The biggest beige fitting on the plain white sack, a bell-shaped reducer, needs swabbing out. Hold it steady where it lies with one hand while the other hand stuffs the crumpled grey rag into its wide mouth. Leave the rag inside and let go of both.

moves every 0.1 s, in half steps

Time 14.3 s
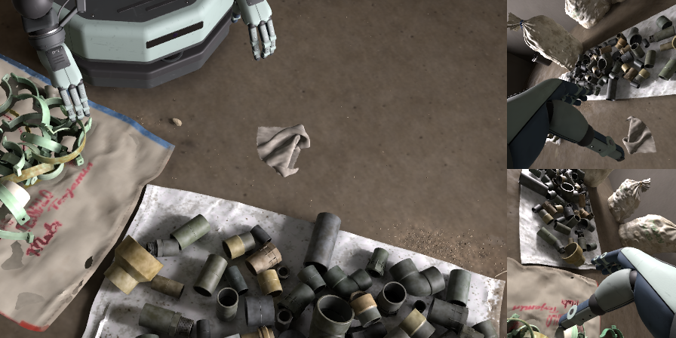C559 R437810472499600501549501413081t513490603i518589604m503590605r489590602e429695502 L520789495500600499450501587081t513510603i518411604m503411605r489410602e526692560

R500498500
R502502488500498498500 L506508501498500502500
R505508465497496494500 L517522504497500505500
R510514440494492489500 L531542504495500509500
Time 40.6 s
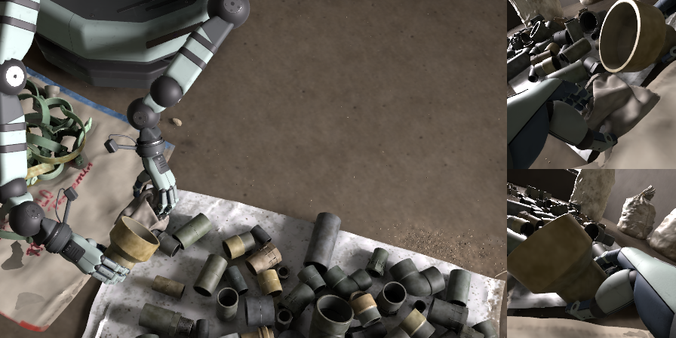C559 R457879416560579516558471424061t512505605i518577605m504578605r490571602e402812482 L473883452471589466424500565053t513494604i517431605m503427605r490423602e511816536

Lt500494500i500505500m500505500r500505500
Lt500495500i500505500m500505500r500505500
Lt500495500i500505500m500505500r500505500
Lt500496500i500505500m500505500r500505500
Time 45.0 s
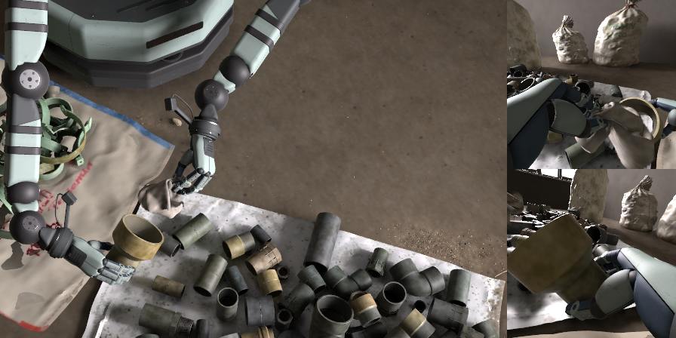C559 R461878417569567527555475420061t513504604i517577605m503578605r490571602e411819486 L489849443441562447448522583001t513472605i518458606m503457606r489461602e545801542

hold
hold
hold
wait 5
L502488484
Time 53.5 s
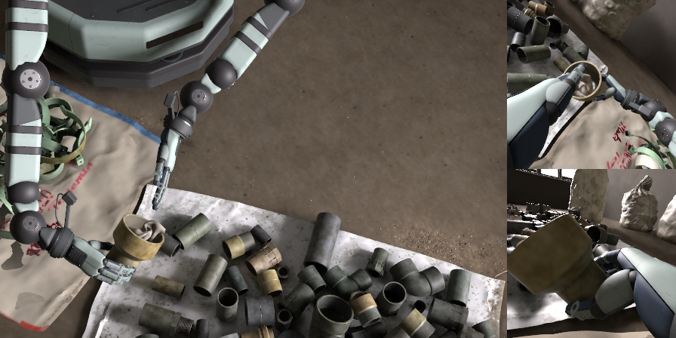C559 R461878417569567527555475420061t513504604i517577605m503578605r490571602e411819486 L465852453408520465460465585025t548413562i522379582m504371586r485379582e541815546

L481524466
L479520467t497499500
L482516470t496498500
L484514474t498499500
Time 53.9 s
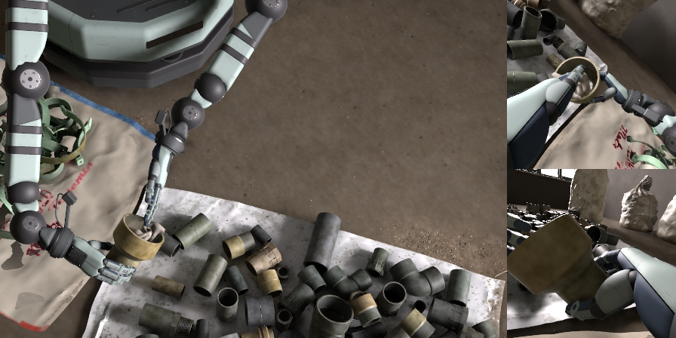C559 R461878417569567527555475420061t513504604i517577605m503578605r490571602e411819486 L462857446408520465460465584024t545412563i522379582m504371586r485379582e531816542

L487514478t501500500
L485514478t501500500
L485512478502500500500
L487510480
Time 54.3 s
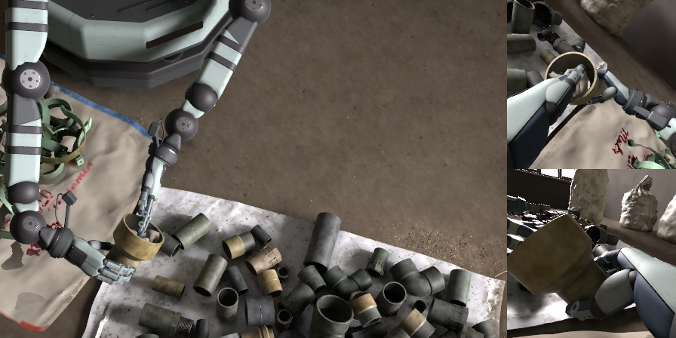C559 R461878417569567527555475420061t513504604i517577605m503578605r490571602e411819486 L458860441408520465460464584024t546412562i522379582m504371586r486379582e522817539

L497496492t501501500
L506480511
L511470521e544502512
L511470523t501500500
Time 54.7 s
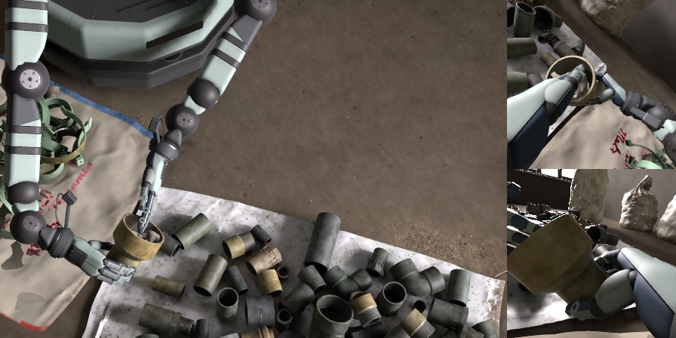C559 R461878417569567527555475420061t513504604i517577605m503578605r490571602e411819486 L459856443409520465460464584025t546413562i522379582m504371586r486379582e525816539

L514472530
L518470538
L519474550
L520478558
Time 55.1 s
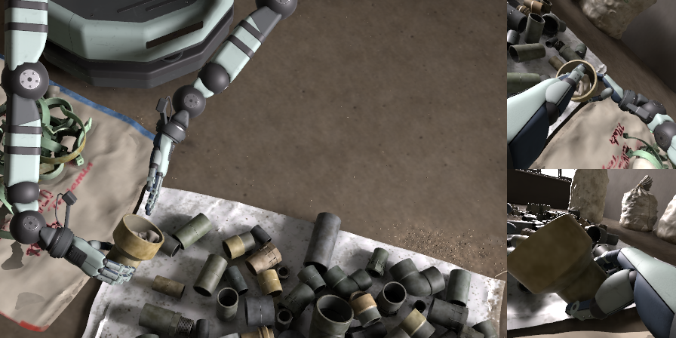C559 R461878417569567527555475420061t513504604i517577605m503578605r490571602e411819486 L462851451409521465459464584025t547413562i522379582m504371586r486379582e536816544

L518482554
L514484540
L507490523
hold
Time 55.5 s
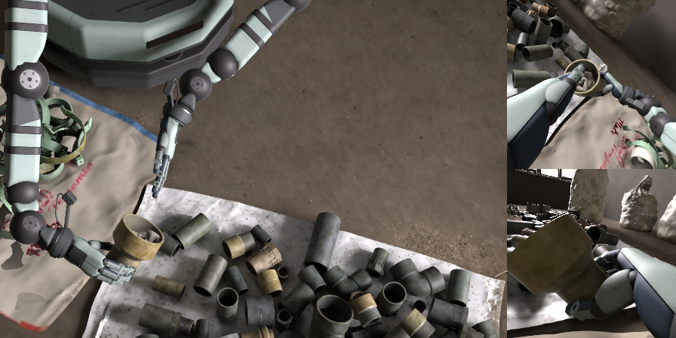C559 R461878417569567527555475420061t513504604i517577605m503578605r490571602e411819486 L465849460409521465460464584025t547413562i522379582m504371586r486379582e545815549

hold
hold
hold
R495494493495500505500
R490492485489500510500e493490495
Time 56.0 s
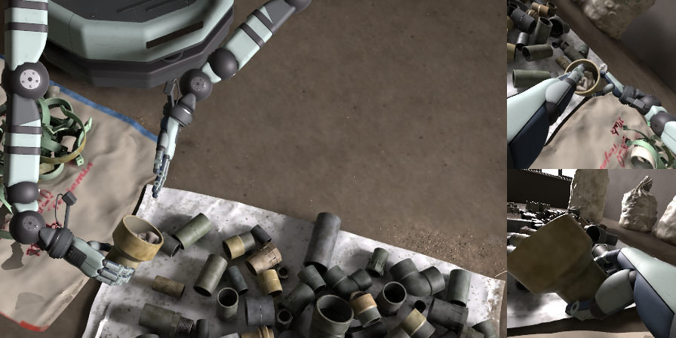C559 R460878415568569525555474421061t513504604i517577605m503578605r490571602e411819486 L465849460409520465460464584025t547413562i522379582m504371586r486379582e545815549

R487490480488500512500e487484492
R485492480486502512500e489486492 L502500500
R487492480486502514500e491486493 L504516497502498498500
R487492480484500514500e491484491 L505536495506498497500
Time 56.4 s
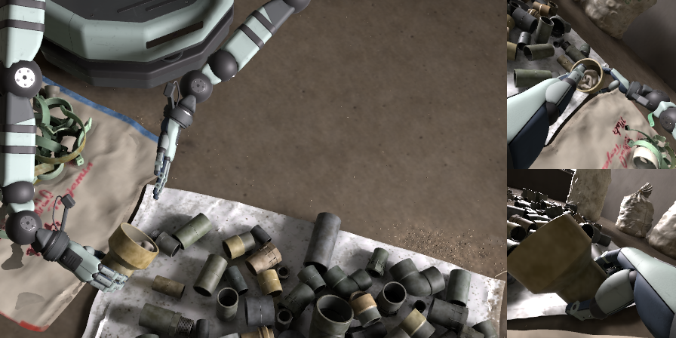C559 R457877410560578517557472423061t513504604i517577605m503578605r490571602e408816484 L466851459409522465459463583025t547413562i522379582m504371586r486379582e544815549

R491494481486500512500e495488493 L507548491510498497500
R495496482486500512500e503492495 L506550487510498497500
R500498484488500512500 L502546486506498497500
R502498486486500512500 L500542484
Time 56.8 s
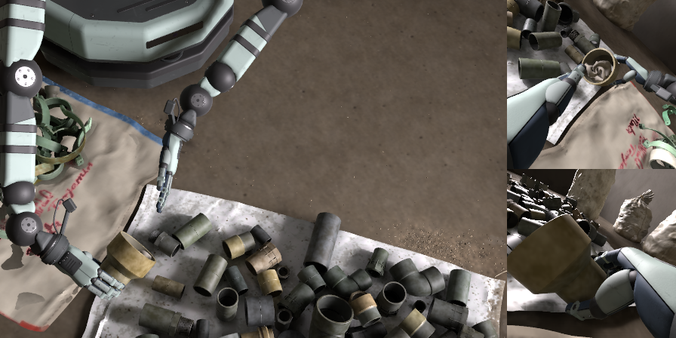C559 R456878406553584508560469426061t513504604i517577605m503578605r490571602e409814483 L467862456410525465457459581025t547413562i522379582m504371586r486379582e540818547

R504498487486500512500 L496534484
R502498488488500512500 L496528484
R507498491488500512500 L497514490
R505496491488500512500
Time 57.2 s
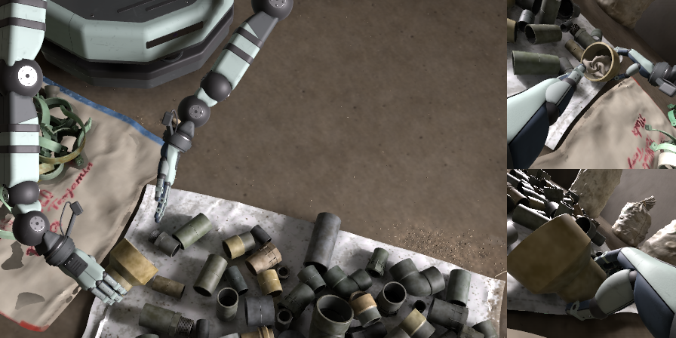C559 R457878403545589499563468430061t513504604i517577605m503578605r490571602e409812482 L466867454410525465457460581025t547413562i522379582m504371586r486379582e534820546

R503496493489500510500
R504498497491500507500
R504498501491500507500
R505500503493500505500
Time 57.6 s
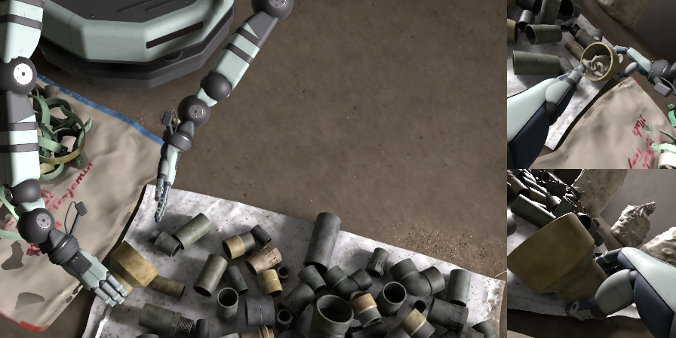C559 R457879402540592493565467432061t513504604i517577605m503578605r490571602e407809480 L466867454410525465457460581025t547413562i522379582m504371586r486379582e534820546

hold
hold
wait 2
L502502500
L506512497
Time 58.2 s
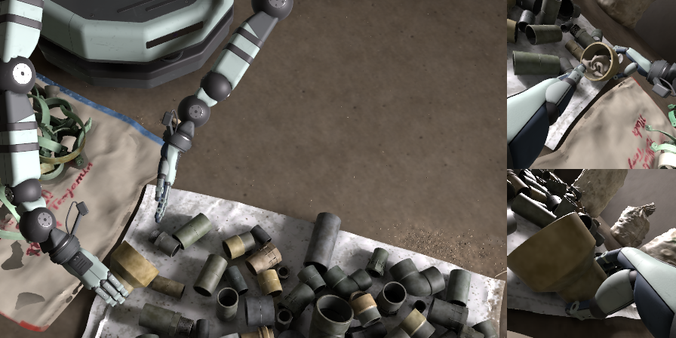C559 R458879402540592492565466432061t513504604i517578605m503578605r490571602e407808480 L466867454410525465457460581025t547413562i522379582m504371586r486379582e534820546

L509520495502502498500
L507520491
L503514490
L495510491
